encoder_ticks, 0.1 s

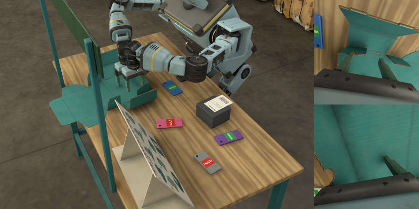R joints 140 12 -117 92 -73 67 -19, 514 -32 15, 0 -1 -100, 100 2 0, 99. L joints 128 29 -90 92 95 -92 -26, 547 123 88, 0 -1 -100, 100 1 0, 71. Torso joints 317. Base. Camera 1188 1409 1172, -39 -66 -64, -85 53 -3
3639,2183,717,3090,1218,2815,1835,99,3509,2374,1026,3092,3131,998,1751,71,317,0,0,2048

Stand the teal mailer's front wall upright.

3620,2177,709,3076,1207,2805,1831,100,3499,2376,1018,3098,3119,1010,1753,72,317,0,0,2048
